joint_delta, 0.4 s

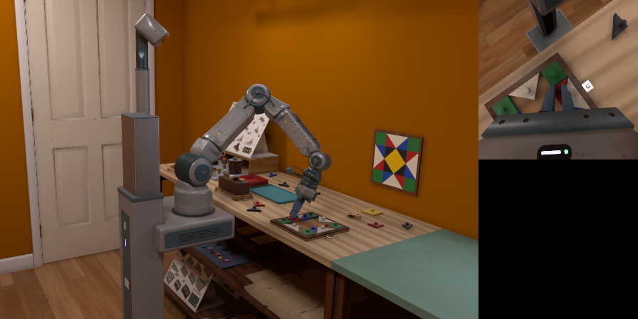R joints -7 45 -53 112 31 67 -34, 376 -213 42, -34 20 -92, 50 86 0, 12. Torso joints 473. Base. Camera -696 -1499 604, 53 82 -21, 85 -53 2

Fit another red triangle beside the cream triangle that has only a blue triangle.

R497501504509504490500488 B500500500
